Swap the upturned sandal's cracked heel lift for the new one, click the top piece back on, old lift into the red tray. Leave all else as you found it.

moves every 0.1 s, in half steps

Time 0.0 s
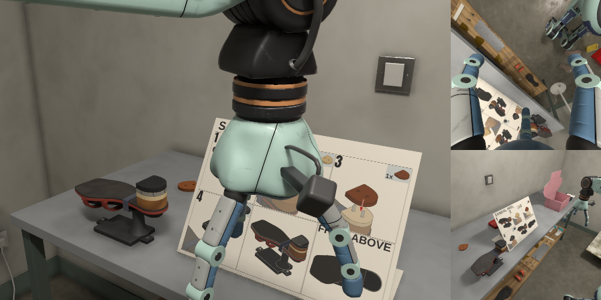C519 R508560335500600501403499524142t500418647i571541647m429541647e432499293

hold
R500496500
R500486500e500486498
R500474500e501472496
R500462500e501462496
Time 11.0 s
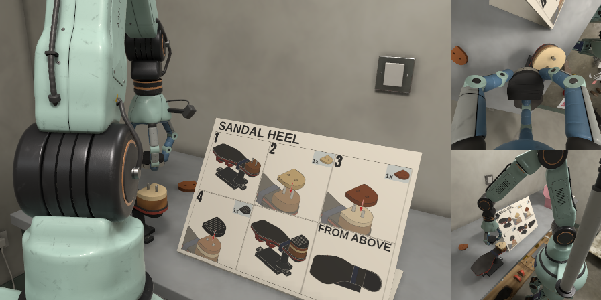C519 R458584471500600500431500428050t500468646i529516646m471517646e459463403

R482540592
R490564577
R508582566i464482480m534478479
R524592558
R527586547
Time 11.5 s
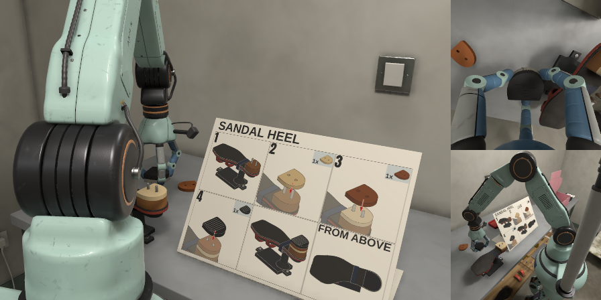C519 R459603490500600499431499427050t500468646i528517646m471517646e459477428

R523574532
R516568504
R511562481
R507548479502500500500
R504536488
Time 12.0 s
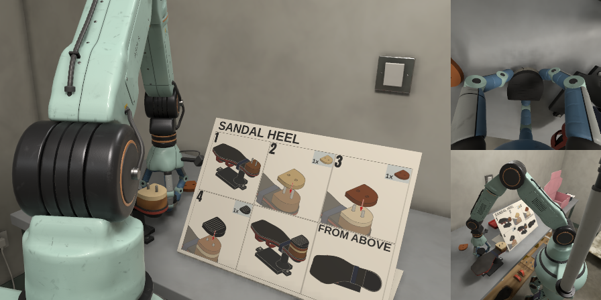C519 R463619490500600500431500427050t500468646i528517646m471517646e461486438

R501526496
R498518498t500522491i473485486m528483485
R498508500t500508498i490495497m510494497
R500502500t500499500i501500500m499500500
Rt500497500i503501500m498501500
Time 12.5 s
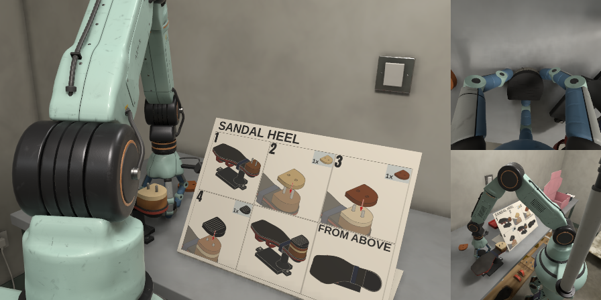C519 R463623489500600500431500427053t500467646i529518646m469518647e461489440

Rt500495500i504502500m497502500
Rt500492500i506504500m494503500
Ri505503500m495503500
Rt500497500m497502500
Ri501500500
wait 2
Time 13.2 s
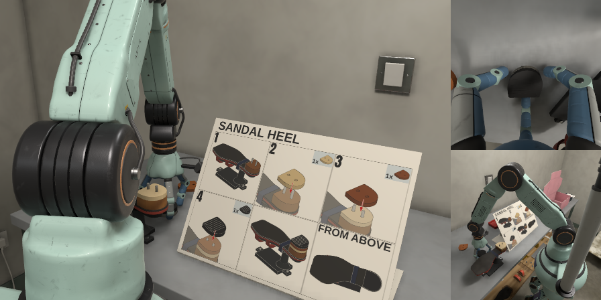C519 R463623489500600500431500427068t500458646i536521646m464521647e461489440

R500480500t500502500i497498500m503498500
R501462504500502500500t500506499i493496499m508496498
R506462527500510500500t500502500i498499500m503498500
R512476554500520500500t500499500i502501500m498501500
R521484590500532500500t500497501
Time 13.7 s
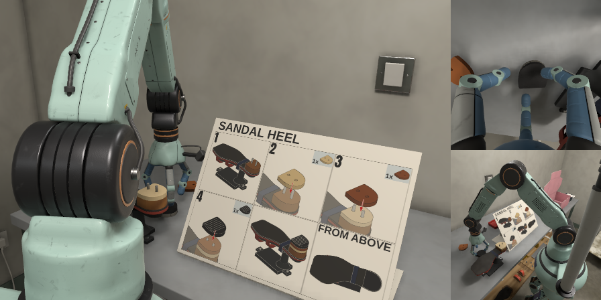C519 R464616495500600500426500433060t500461646i533519646m467519646e462487438

R527486617500540500500
R531490628500542500500
R530494622500540500500
R523498599502532500500
R514500567502522498500
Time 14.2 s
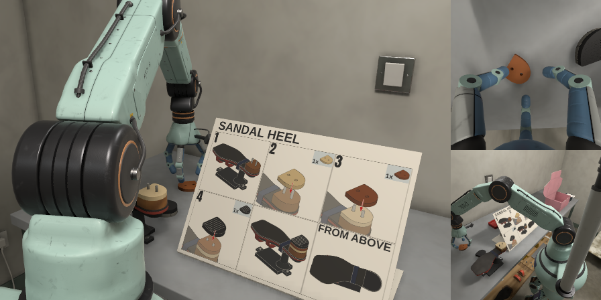C519 R471613526499600499407499462065t500459647i535520646m465520646e465507451

R507500533502512498500
hold
hold
R500500500
R500502500
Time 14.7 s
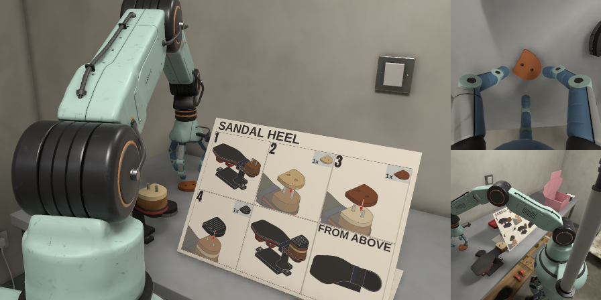C519 R472613530500600500405500467065t500459647i535520646m465520646e465511453

R501514492
R502526484
R502536486
R501540496
R500534500
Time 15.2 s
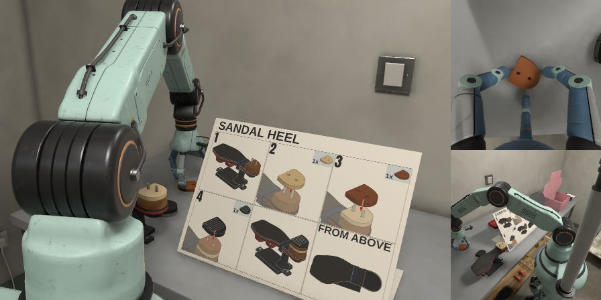C519 R472621528500600500406500467065t500459647i535520646m465520646e466512454

R500524500
hold
hold
Ri500500501m500500501
Rt500512500i491495501m510495501
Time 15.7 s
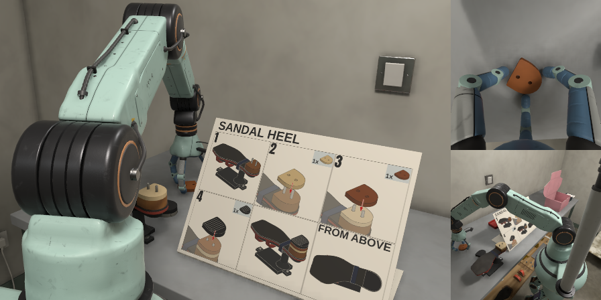C519 R472623528500600500405500467065t500460647i535520646m465520646e466514455

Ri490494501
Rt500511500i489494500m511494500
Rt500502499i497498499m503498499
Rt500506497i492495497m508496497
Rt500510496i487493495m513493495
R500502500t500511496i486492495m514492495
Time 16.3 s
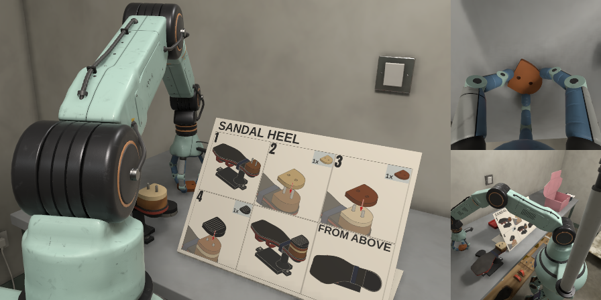C519 R472623528500600500405500467052t500468647i530517647m470518647e466514455

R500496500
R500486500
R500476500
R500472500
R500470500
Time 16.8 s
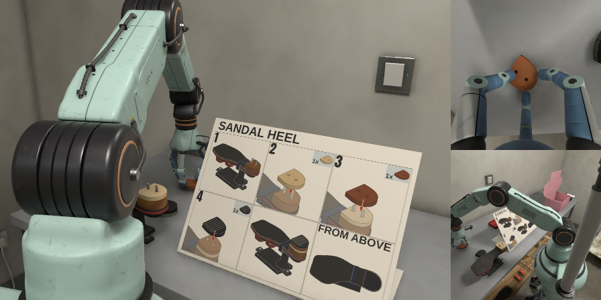C519 R472618528500600500406500467035t500475644i522513644m478513644e466511454

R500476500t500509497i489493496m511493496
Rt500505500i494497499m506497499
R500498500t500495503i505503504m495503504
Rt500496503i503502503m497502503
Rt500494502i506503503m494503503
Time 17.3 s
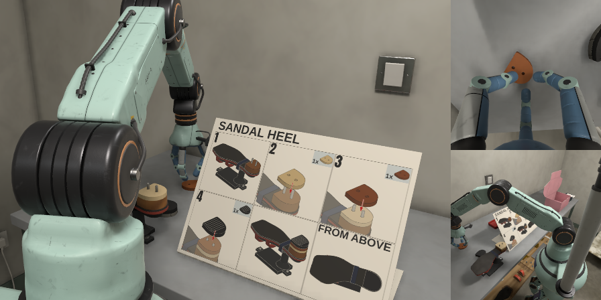C519 R472616528500600500406500467031t500476646i520511645m480512645e465509453

Rt500495501i505503501m495503501
R502500500t500484501i515509501m485508501
R502498502500502500500
R505496505500504500500
R507494505500506500500i504502500
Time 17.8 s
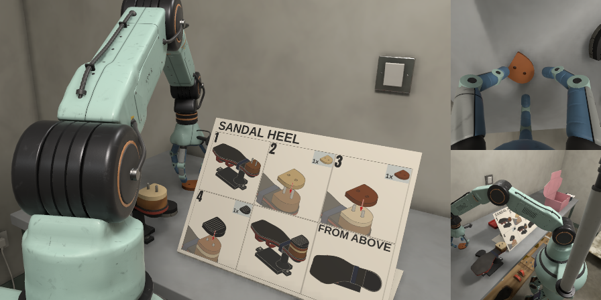C519 R473615528500600500405500469064t500460647i534520647m466519647e466510453

R509494505500508500500m499501500
R509492505500508500500
R505494505500506500500
R503496505500504500500
R502498502
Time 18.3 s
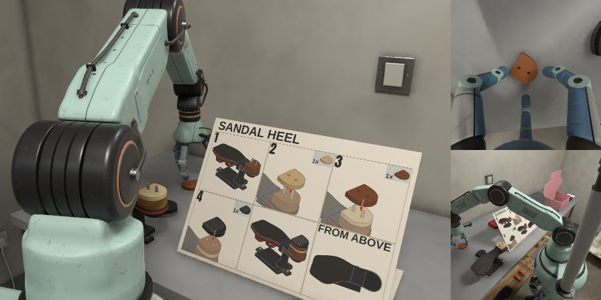C519 R475614530500600500403500475065t500459647i535520647m465520647e467510453

hold
hold
R500518500
R500536500
R500542500500502500500
R500536500
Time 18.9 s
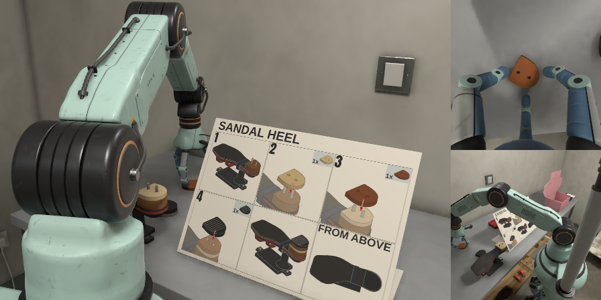C519 R475620530500600500403500475065t500459647i535520647m465520647e467514454

R500526500
R500518500
hold
R500504500
Rt500507500i495497500m505497500
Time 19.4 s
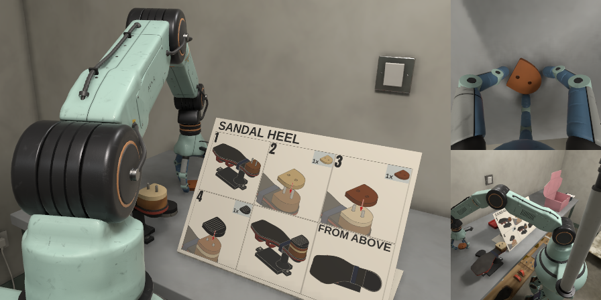C519 R475623530500600500403500475065t500460647i535520647m466520646e467516455

Rt500513500i490494500m510494500
Rt500512500i490494500m510494500
Rt500503499i494497500m502499500
Rt500504498i495497498m505497498
Rt500508496i490494496m510494496
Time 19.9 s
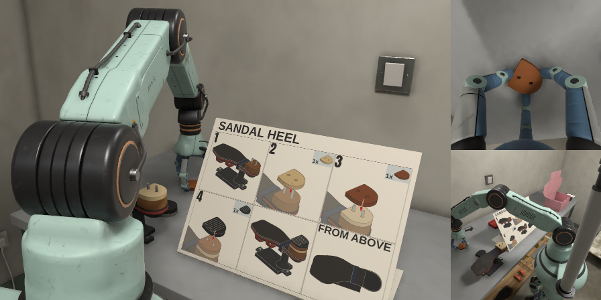C519 R475623530500600500403500475053t500468647i531518647m470518647e467516455

Rt500511496i487492495m514492495
R502498500
R502490500m512492496
R500480500
R498474500
R500470500
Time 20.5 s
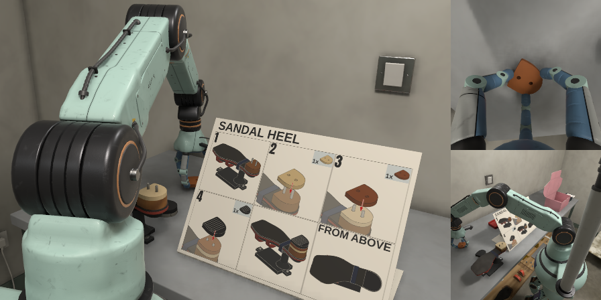C519 R475620530500600500403500475052t500468646i531518646m470517646e467514455

R500470500
R500480500
hold
hold
hold
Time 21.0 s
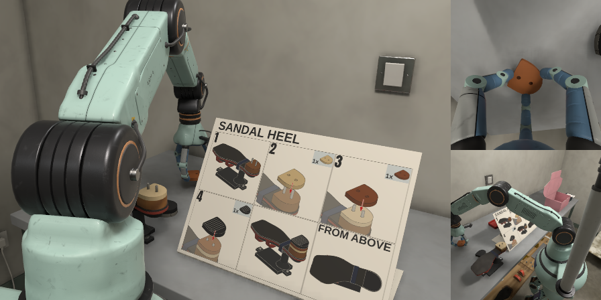C519 R475616530500600500403500475052t500468646i531518646m470517646e467511454

R498494490500516500500
R494486475500538500500
R490476458500562500500
R486468445500584500500
R485464439500596500500
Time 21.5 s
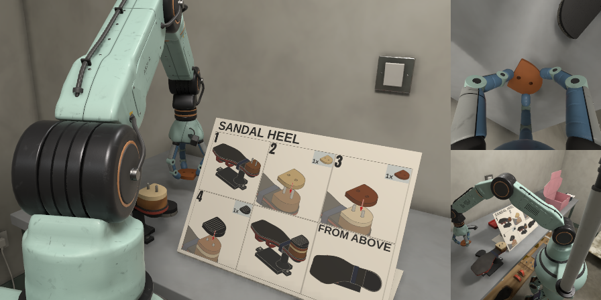C519 R473610520500600500404500528052t500468646i530518646m470517646e466501448

R486464435500602500500t500510497m513493496
R486464435500602502500
R484462435500604502500
R486462435500602502500
R484462433498604500500
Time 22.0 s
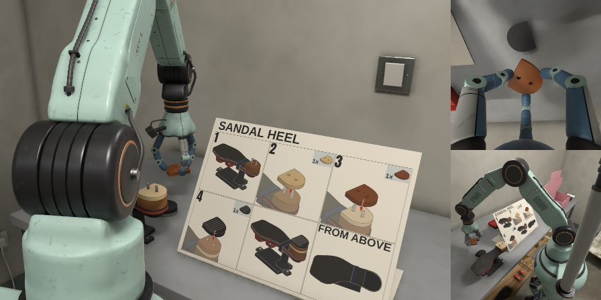C519 R468600502500600501469499595052t500468646i531518646m470517646e463484435

R484464435498604502500
R483464437500600502500
R483464437500600500500
R484462435498604500500
R486462433498604502500
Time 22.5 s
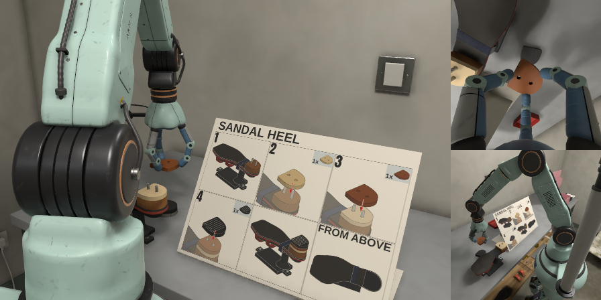C519 R464590485500600501559499581052t500468646i531518646m470517646e461471420

R488462431500604502500
R490468430500604502500
R492476430498602502500
R495486426498602500500
R495496426498602500500
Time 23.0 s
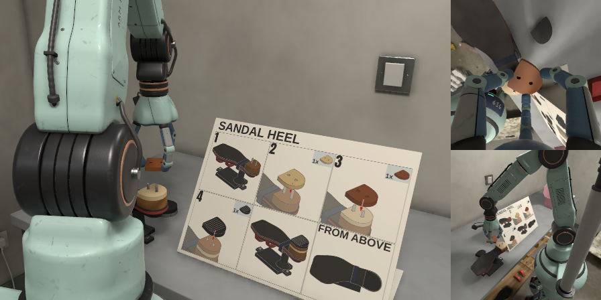C519 R462583465500600501600500498052t500468646i531518646m470517646e460462402

R497504429500596500500
R497510437500586500500
R498516457500560502500
R499518478498532502500
R501512494498512500500
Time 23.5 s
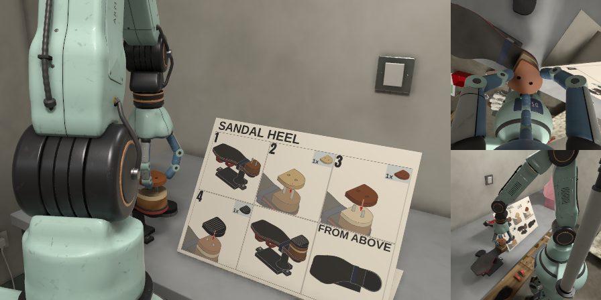C519 R461587453500600500583500445052t500468646i531518646m470517646e459460394

Ri487494496
hold
hold
R498502500
R498504500
R498508500
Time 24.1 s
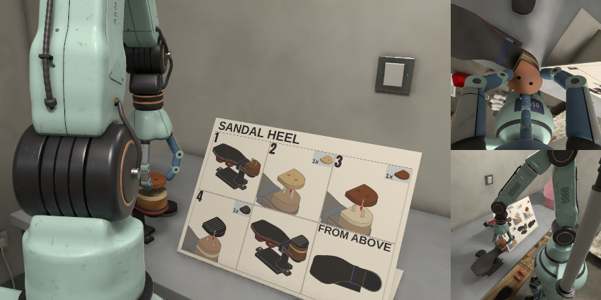C519 R461587453500600500583500444052t500468646i530518646m470517646e459460395

R500510500
R500512500
R500512500
R500512500
R500510500
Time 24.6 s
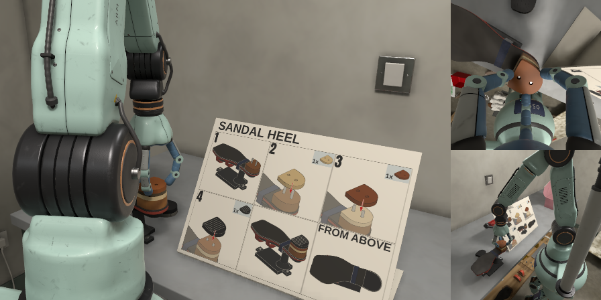C519 R461591453500600500583500444052t500468646i530518646m470517646e459461398

R500510500
R500510500
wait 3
Rt500506499i492495498m508496498
Rt500501500i499499500m501499500
Rt500498500i501501500m499501500
Rt500497500i502502500m498501500
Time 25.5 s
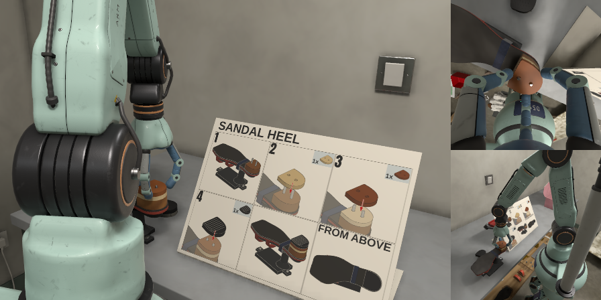C519 R461592453500600500583500444055t500466647i532519646m469518646e460461399

Rm498501500
hold
R500494500t500495500i502501500m497502500
R500478500t500495500
R502468512500492500500i502500500m498501500
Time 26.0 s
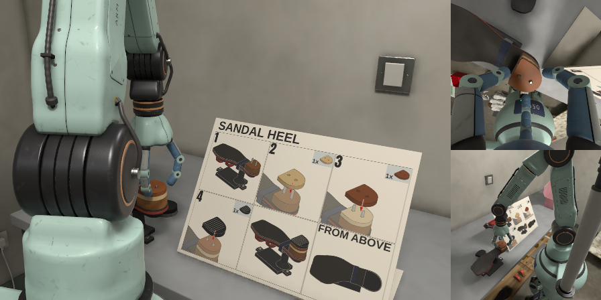C519 R461589453500600500583500445063t500461647i534520646m466520646e459461398

R510474542500478500500
R518484569500464500500t500499500
R521492588500458500500
R520506592500462500500
R513540589500474500500
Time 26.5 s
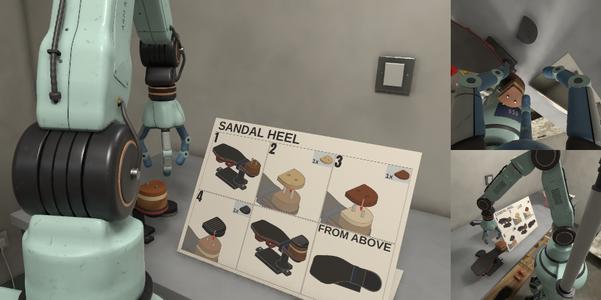C519 R466588474500600500597500474065t500460647i535520646m465520646e461465408

R500572577500488500500
R486594565502496498500
R482598554
R484574536502500500500
R489548521
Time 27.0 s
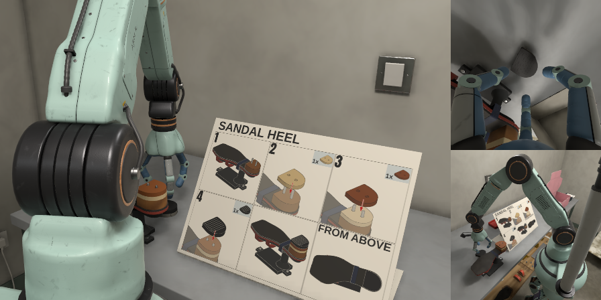C519 R463609488500600499597500478065t500460647i535520646m465520646e461480431

R495522509
hold
hold
R500518500502498500500
R502536500
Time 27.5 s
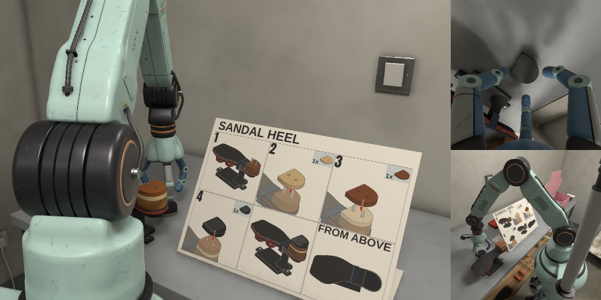C519 R462614489500600500598500478065t500460647i535520646m465520646e461482434

R502542500
R500536500
R498526500
R500516500
R500508500
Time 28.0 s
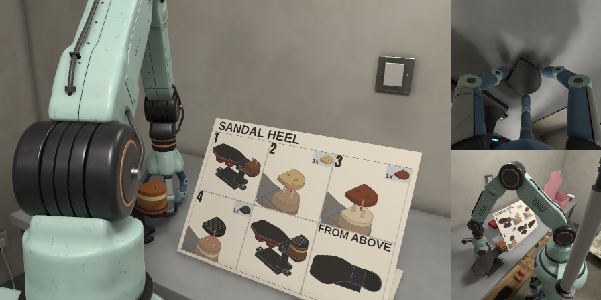C519 R463621489500600500598500478065t500460647i535520646m465520646e461487438

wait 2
R500500500t500506500i495497500m505497500
Rt500512500i490494500m510494500
Rt500512500i490494500m510494500
Rt500502499i497498499m503498499
Rt500508496i488493495m511493495
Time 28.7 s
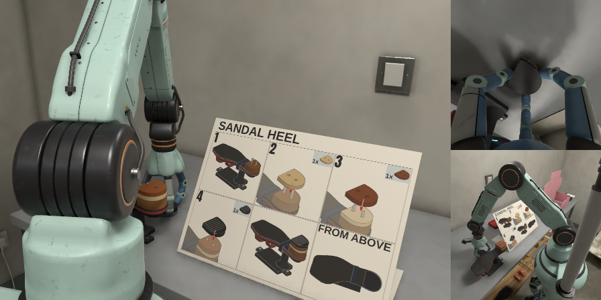C519 R463621489500600500598500478053t500466647i530517647m470517647e461487438

Rt500515494i480488491m519489491
Rt500517494i479488491m521488491
R500494500m520489492
R500488500
R500480500
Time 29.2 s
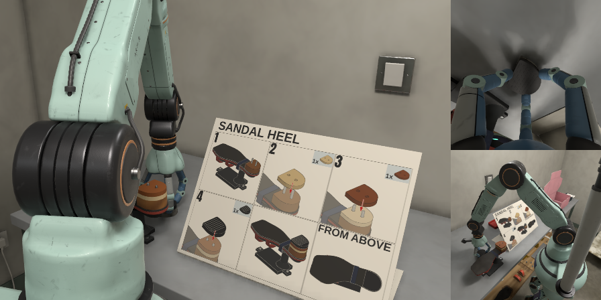C519 R463619489500600500598500478050t500467646i528516646m472516646e461487438

R500474500m519489492
R500470498
R500472498
R500482500
hold
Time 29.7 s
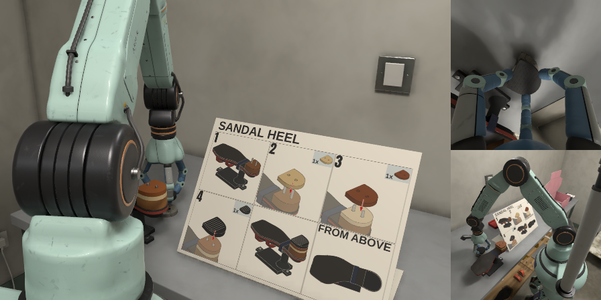C519 R463613489500600501598500478049t500467646i528516646m472516645e461483434

hold
hold
R503482490
R507458481500502500500
R511428467500506500500
R513406455500508500500
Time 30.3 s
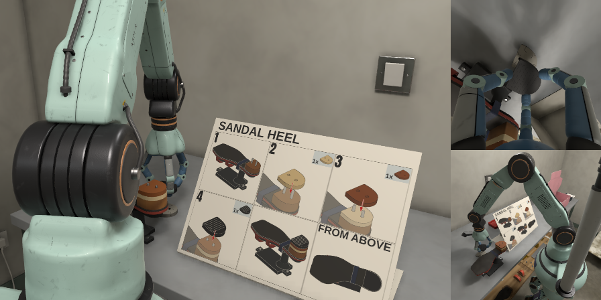C519 R464605485500600501597500476049t500467646i528516646m472516645e461477427

R513396443500512500500
R508404434498518500500i481488492m518488493
R499432429498522500500
R490462422498524500500
R483488410498530500500
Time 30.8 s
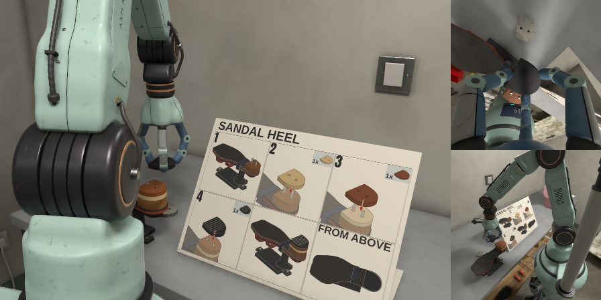C519 R465584467500600501592501461049t500467646i529516646m472516646e460462402

R481506410498532500500
R487518437498524500500
R494520471498512502500
R498514490
R501506496498502500500
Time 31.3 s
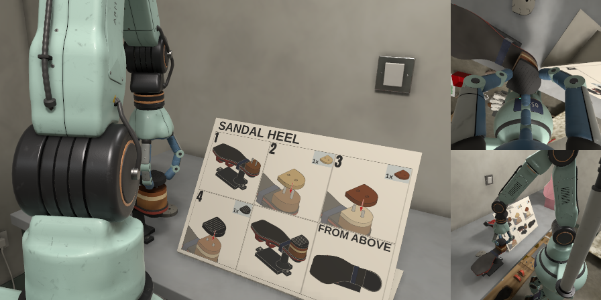C519 R462587453500600500583500445050t500467646i529516646m472516646e459460395

R500500500
hold
hold
R500502500
R500506500
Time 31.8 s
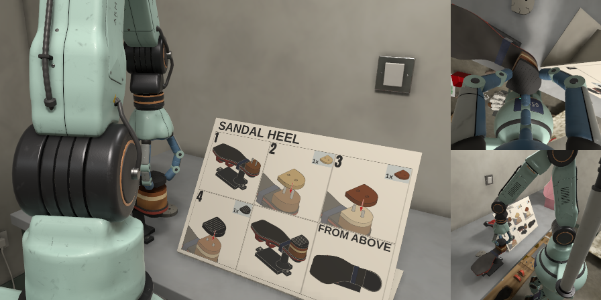C519 R462587453500600500583500444050t500466646i529517646m471516646e459460395

R500510500
R500510500
R500512500
R500512500
R500510500
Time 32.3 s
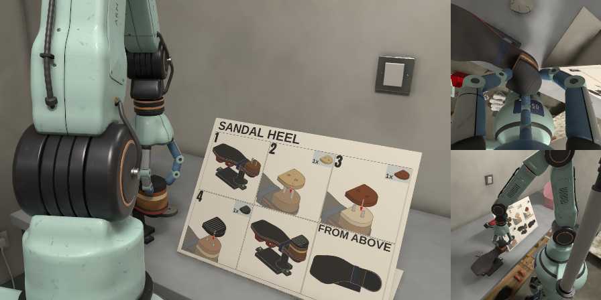C519 R462590453500600500583500444051t500466646i529517646m471516646e460460397

R500512500
hold
hold
Ri482486492m519488492
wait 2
R500500502
